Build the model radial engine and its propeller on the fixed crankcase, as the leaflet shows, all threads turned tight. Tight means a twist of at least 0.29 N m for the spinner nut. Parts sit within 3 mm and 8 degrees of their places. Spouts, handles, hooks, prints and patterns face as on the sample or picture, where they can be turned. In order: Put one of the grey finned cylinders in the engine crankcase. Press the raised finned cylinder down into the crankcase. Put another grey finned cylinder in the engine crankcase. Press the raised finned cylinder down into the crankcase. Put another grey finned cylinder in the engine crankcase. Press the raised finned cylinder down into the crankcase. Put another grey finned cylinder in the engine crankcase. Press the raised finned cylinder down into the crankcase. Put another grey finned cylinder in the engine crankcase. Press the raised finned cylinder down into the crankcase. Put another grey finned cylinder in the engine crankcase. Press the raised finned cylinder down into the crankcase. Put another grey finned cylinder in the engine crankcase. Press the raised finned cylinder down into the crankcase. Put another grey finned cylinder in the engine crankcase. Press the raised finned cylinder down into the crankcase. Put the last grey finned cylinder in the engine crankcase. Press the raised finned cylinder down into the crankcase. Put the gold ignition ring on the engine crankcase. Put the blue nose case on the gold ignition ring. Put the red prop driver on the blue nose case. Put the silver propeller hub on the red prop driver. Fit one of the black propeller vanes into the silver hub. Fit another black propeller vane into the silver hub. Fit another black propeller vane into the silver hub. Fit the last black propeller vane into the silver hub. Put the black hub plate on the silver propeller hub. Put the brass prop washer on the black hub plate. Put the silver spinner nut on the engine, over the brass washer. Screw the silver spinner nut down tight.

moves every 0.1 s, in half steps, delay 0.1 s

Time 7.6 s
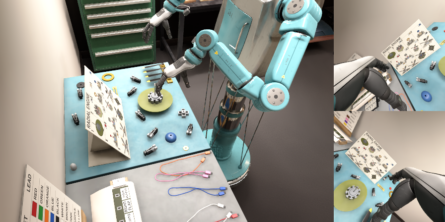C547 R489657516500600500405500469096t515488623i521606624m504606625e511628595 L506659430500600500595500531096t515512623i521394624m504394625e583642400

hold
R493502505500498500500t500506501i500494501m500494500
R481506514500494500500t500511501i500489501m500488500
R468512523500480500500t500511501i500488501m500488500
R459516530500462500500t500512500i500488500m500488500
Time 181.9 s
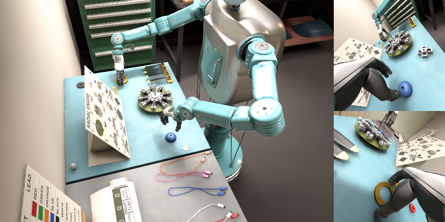C547 R435739542500600498502498400084t515497625i521596625m504596626e496680592 L506719435500600500572500431051t515486625i521420626m505420625e576644379

hold
R500502500502500500500t500503500i500494500m500495500
hold
Rt500503500i500494500
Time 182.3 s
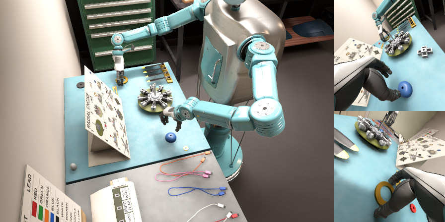C547 R434739542500600498502498400083t516497625i521595625m504596625e496680591 L506719435500600500572500431051t515486625i521420626m505420625e576644379

Rt499503500i500494500m500495500
Rt499504500i500494500m500495500
Ri500494500m500495500
Rt500504500i500494500m500495500
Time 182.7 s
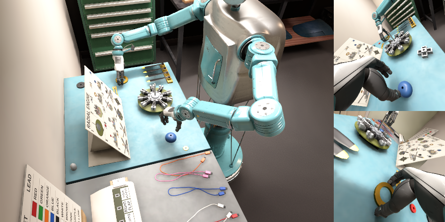C547 R434739542500600499502499400073t515500625i521586625m504590625e496680591 L506719435500600500572500431051t515486625i521420626m505420625e576644379

Rt500504500i500495500m500495500
Rt500499500i501500500m500495500
Ri500501500m500495500
Rm500495500
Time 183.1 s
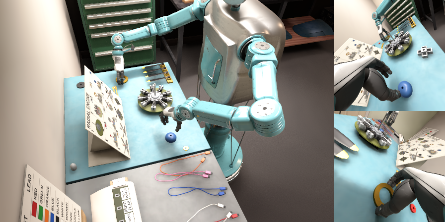C547 R434739542500600499502499400068t515501624i521583625m504585625e496680591 L506719435500600500572500431051t515486625i521420626m505420625e576644379

Rm500495500
Rm500495500
Rm500495500
Ri500499500m500500501
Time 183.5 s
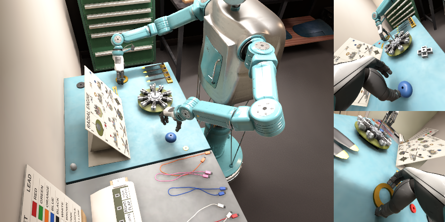C547 R434739542500600499502499400067t515500625i521583625m504580625e496680591 L506719435500600500572500431051t515486625i521420626m505420625e576644379

Rt500506500i500496500m500499500
Rt501511501i500493500m500499500
Rt500513501i500493500m500497500
R500492500
R500474500t500512500i500492499m500495499
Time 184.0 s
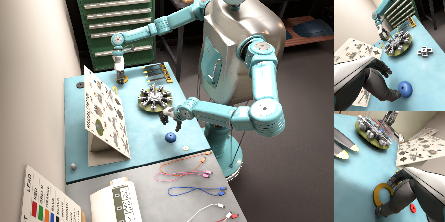C547 R434739542500600499502499400064t515502625i521581625m504580625e496680591 L506719435500600500572500431051t515486625i521420626m505420625e576644379

R504450496
R513432489t501511500
R529422471500502500500
R551418451
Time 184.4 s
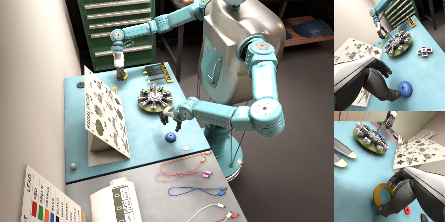C547 R436730541500600499502499400063t515502625i521581625m504580625e496679595 L506719435500600500572500431051t515486625i521420626m505420625e576644379

R569424434498504500500
R577432425498504500500
R582440421500504498500
R584446420500506498500
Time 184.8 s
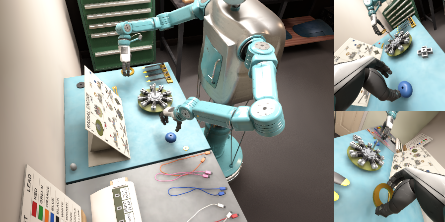C547 R449714529499600499499499400063t515502625i521581625m504579625e498678600 L506719435500600500572500431051t515486625i521420626m505420625e576644379

R586450416498506500500
R589456414498504500500
R588464416498504498500
R588472416500504498500
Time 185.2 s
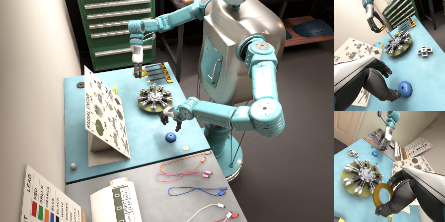C547 R467703511499600499496499400063t515502625i521581625m504579625e496679595 L506719435500600500572500431051t515486625i521420626m505420625e576644379

R577486425
R560504441498502500500
R538528463
R517550486
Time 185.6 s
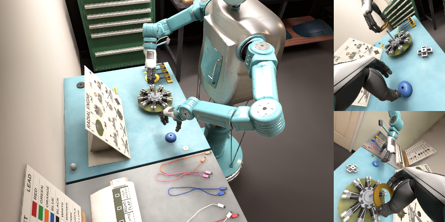C547 R483700496499600499494499400063t515502625i521581625m504579625e495682584 L506719435500600500572500431051t515486625i521420626m505420625e576644379

R504564496
R500568500
R500562502
R500552502
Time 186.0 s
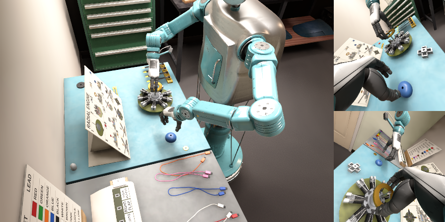C547 R486712494500600498493498400063t515502625i521581625m504579625e499688585 L506719435500600500572500431051t515486625i521420626m505420625e576644379

R500536502
R500518500
hold
hold
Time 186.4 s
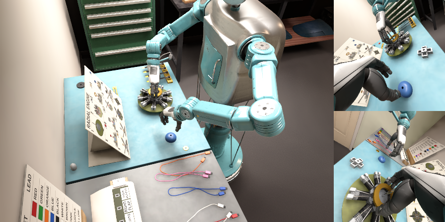C547 R486720494500600498493498400063t515502625i521581625m504579625e502690586 L506719435500600500572500431051t515486625i521420626m505420625e576644379

hold
R498504496502500498500
R499510492
R499516492
R500516496
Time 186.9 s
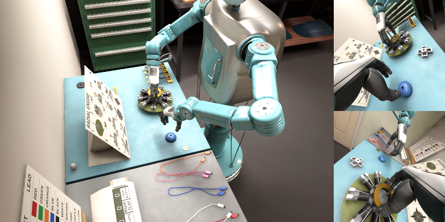C547 R486721493500600499493499400063t515502625i521581625m504579625e502691585 L506719435500600500572500431051t515486625i521420626m505420625e576644379

R500516500
R500514500
R500510500
hold
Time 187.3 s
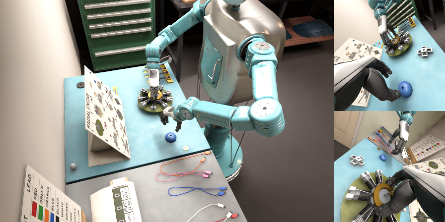C547 R485725492501600499493499400063t515502625i521581625m504579625e503692585 L506719435500600500572500431051t515486625i521420626m505420625e576644379

hold
Rt500506501i500497500m500498500
R500500500t500501500i500500501m500500501
Rt500499500i500501500m500501500
R500498500t500499500i500502500m500502500
R500498500t500498500i500502499m500503499
R500494500t500498500i500503500m500503500
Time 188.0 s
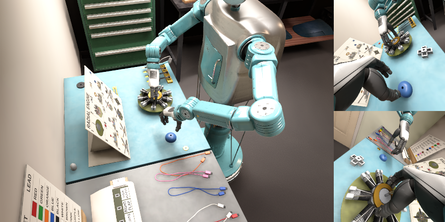C547 R486725492500600499493499400067t515500624i521582625m504581625e503692585 L506719435500600500572500431051t515486625i521420626m505420625e576644379

R500484500t500494500i500511500m500512500
R500474500t500496500i500512500m500513500
R500472500t500499500m500510500
R500476500t500503500i500503500
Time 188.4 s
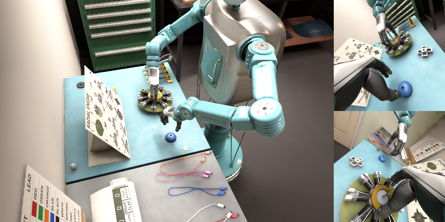C547 R486721492500600499493499400084t515494624i521594625m504593625e502691584 L506719435500600500572500431051t515486625i521420626m505420625e576644379

R498484500t500504500
hold
hold
hold
R500484500 L500518500t500503500i500498500m500497500
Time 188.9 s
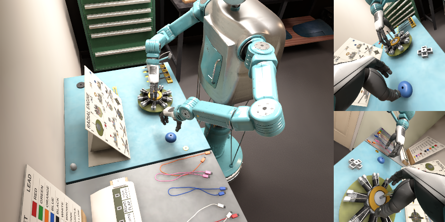C547 R485718492500600499493499400081t515499625i521595625m504595625e501690584 L506719435500600500572500431051t515486625i521420626m505420625e576644379

R496470502 L500536500502500502500t500508500i500493500m500493500
R481468514 L502544500t500507500
R463474531 L502538500502500502500
R442484557500498500500 L500522500
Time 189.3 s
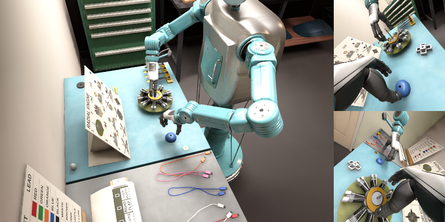C547 R484714494500600499493499400081t515499625i521595625m504595625e499687584 L506725435499600501572501431062t515492625i521414626m504415626e574646379

R430494578500496500500
R429500592500494500500
R434504598502494500500
R444508607502494500500
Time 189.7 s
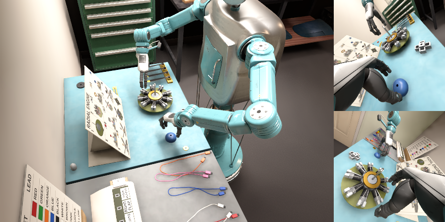C547 R470711509500600499496499400081t515499625i521595625m504595625e498682595 L506728436499600501572502431065t515493625i521413626m504413625e574647379

R455510610502494500500
R468510605 L500500500
R479510594500496500500
R489508573
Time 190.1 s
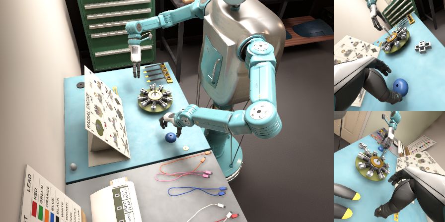C547 R460713531500600500500500400081t515499625i521595625m504595625e503677608 L506728436499600501572502431065t515493625i521413626m504413625e574647379

R495504548
R500502524
hold
hold
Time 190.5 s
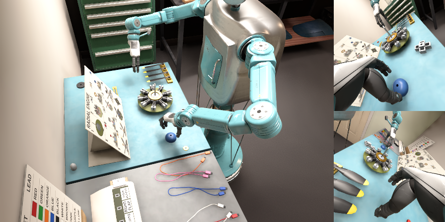C547 R459714543500600499501499400081t515499625i521595625m504595625e506675615 L506728435499600501572502431065t515493625i521413626m504413625e574647379

hold
L498514500
L498530498
L498540498
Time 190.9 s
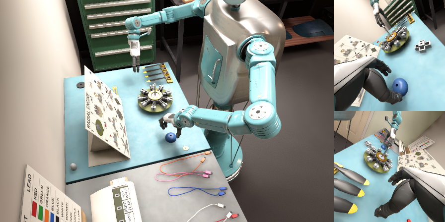C547 R459714543500600500501500400081t515499625i521595625m504595625e506675615 L506730435499600501572502431065t515493625i521413626m504413625e573647380

L500542498
L500536500
L500526500
L500512500
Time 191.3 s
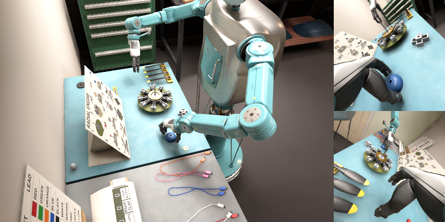C547 R459714543500600500501500400081t515499625i521595625m504595625e506675615 L505738435499600501572502431065t515493625i521413626m504413625e571651381

L500504500
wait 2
Lt500495500i500504500m500505500
hold
Li500504500m500505500
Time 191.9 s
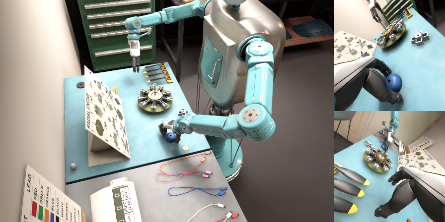C547 R459714543500600500501500400081t515499625i521595625m504595625e506675615 L505739435499600501572502431064t515493625i521414626m504414626e570652381

Lt500496500i500504500m500505500
Lt500496500i500505500m500505500
Li500505500m500505500
Lt500496500i500505500m500505500
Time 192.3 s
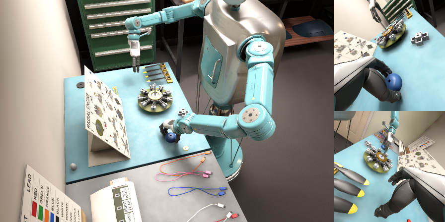C547 R459714543500600500501500400081t515499625i521595625m504595625e506675615 L505739435499600501572502431053t515489625i521419626m505421626e570652381

Lt500496500i500505500m500505500
Lt500501500i500506500m499500500
Lt500497499i500502499m500501499
Lt500491499i500503499m500502499
Lt501486499i499505499m500504499
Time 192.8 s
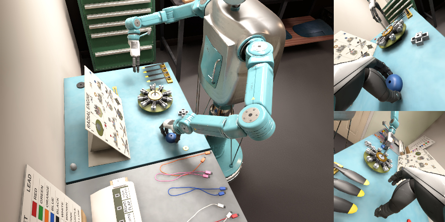C547 R459714543500600500501500400081t515499625i521595625m504595625e506675615 L505739435499600501572502431050t515489624i521424625m504425625e570652381

L500492500i499507499m500504499
L500474500t501487499i499508499m500506499
L497454508
L492438521i500508499
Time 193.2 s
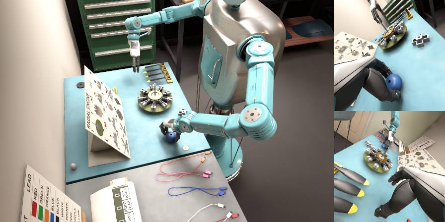C547 R459714543500600500501500400081t515499625i521595625m504595625e506675615 L505736435499600501572502431047t515487624i521424625m504425625e571651381

L486430545e484476500
L475426572
L469428591
L466434599
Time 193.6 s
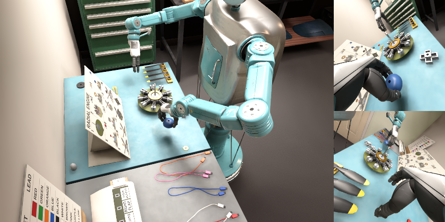C547 R459714543500600500501500400081t515499625i521595625m504595625e506675615 L501721447499600501572502431047t515487624i521424625m504425625e568647381

L464438603
L464442605
L464446607e404484557
L461452609e403480567
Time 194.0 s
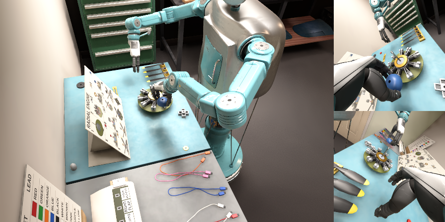C547 R459714543500600500501500400081t515499625i521595625m504595625e506675615 L494708469499600501572501431047t515487624i521425625m504425625e550645388

L464460607
L467474597
L475490576
L485510549
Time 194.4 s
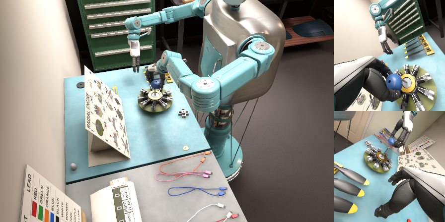C547 R459714543500600500501500400081t515499625i521595625m504595625e506675615 L486701490499600501572501431047t515487624i521424625m504425625e531643403

L492516523
L497510508
Lt499487499
hold
